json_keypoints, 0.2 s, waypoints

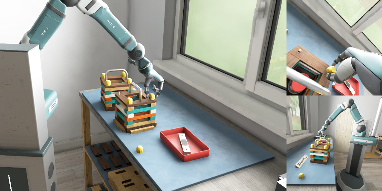R 271 -508 176, -5 10 -99, 37 -92 -11, 15, tips 16 25 124, 17 66 125, 6 43 71. Base. Camera -1036 -507 714, 92 3 -38, 4 -100 3
{"arm": {"points": [276.9, -519.8, 295.6, 264.4, -491.8, 178.2, 277.4, -524.2, 174.4], "thumb": [16.1, 24.6, 124.3], "index": [16.7, 66.4, 124.5], "middle": [6.4, 43.3, 70.9]}, "base": [0.0, 0.0, 0.000]}

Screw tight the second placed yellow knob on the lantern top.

{"arm": {"points": [302.4, -494.5, 291.5, 265.0, -498.8, 177.1, 278.8, -513.0, 174.8], "thumb": [16.4, 36.8, 121.8], "index": [16.6, 59.8, 123.1], "middle": [6.4, 43.7, 72.7]}}
